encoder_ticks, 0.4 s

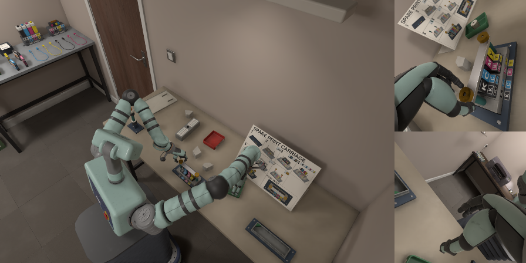R joints 119 50 -127 61 -98 139 -53, 522 -309 180, 0 1 -100, -95 -30 0, 63, tips 13 2 105, 18 77 106, 3 77 105. L joints 122 55 -116 133 -147 53 -98, 421 61 99, 0 0 -100, -87 49 0, 20, tips 12 -16 104, 13 -62 105, 6 -36 59. Torso joints 226. Base. Camera -20 -687 1314, 40 53 -74, 79 -61 -1
3402,2613,600,2742,931,3635,1442,63,13,2,105,18,77,106,3,77,105,3434,2672,731,3558,378,2653,932,20,12,-16,104,13,-62,105,6,-36,59,226,0,0,2048

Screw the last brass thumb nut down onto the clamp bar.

3403,2613,600,2741,931,3636,1440,63,13,1,105,18,77,105,3,77,105,3468,2581,754,3552,402,2886,1122,21,13,-16,104,13,-62,105,6,-36,62,225,0,0,2048
